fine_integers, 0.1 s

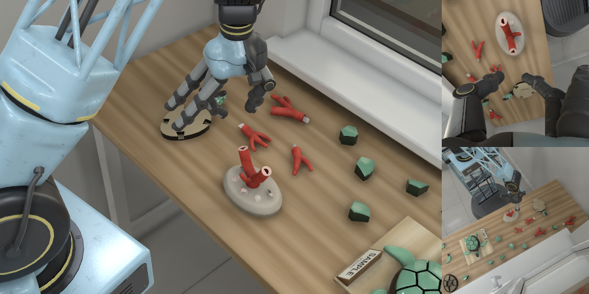R 588 72 190, 0 0 -100, -83 55 0, 35, tips 0 -35 175, 30 121 160, 0 23 177, -30 121 160. Base. Camera -104 -457 945, 55 45 -71, 64 -77 1
58831,7241,19003,-14826,27689,-33,3502,0,-3499,17549,3034,12092,16038,0,2333,17681,-3034,12092,16037,0,0,0

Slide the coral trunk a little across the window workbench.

58433,5586,17991,-16372,26804,-33,3633,0,-3357,17615,3034,12504,15642,0,2533,17781,-3034,12504,15642,13,0,1
